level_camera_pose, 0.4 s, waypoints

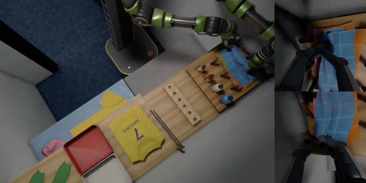R 529 976 458, 52 81 -28, -77 30 -56, 0, tips 0 -7 146, 12 4 147, -12 4 148. L 626 971 315, 33 94 -5, -86 28 -42, 0, tips 0 5 145, 12 1 146, -12 -5 147. Base. Camera 1376, 0 98 19, 100 0 0
R632744364552581472423530444000t500500500i500500500m500500500 L657743329533594495414528458000t500500500i500500500m500500500 B500500500

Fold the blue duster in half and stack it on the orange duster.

R633744366553580474424532444000t500524486i500483491m500480489 L658743331536593496415531458000t500479488i500514493m500517491
